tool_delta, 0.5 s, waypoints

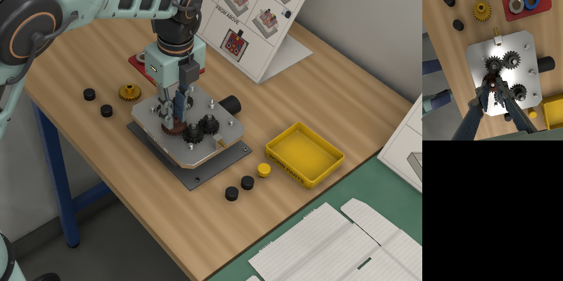R -23 839 793, 0 100 1, 76 -1 65, 19. Base. Camera 939, 4 75 66, 100 -6 0

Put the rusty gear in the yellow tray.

R493507457500500500490 B500500500
